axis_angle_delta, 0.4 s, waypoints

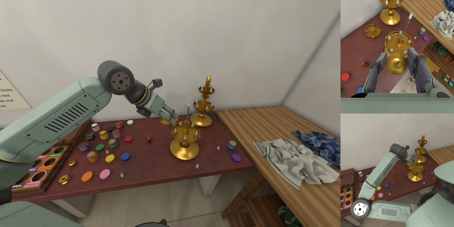R 591 -156 288, 20 -60 -77, -87 -47 14, 51. Base. Camera 238 -32 566, 76 -29 -58, -36 -93 0

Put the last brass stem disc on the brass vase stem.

position: 1.0 -8.0 5.6; rotation: -0.88 -0.47 -0.05 0.4; gripper: 4.1
base: 0.0 0.0 0.0
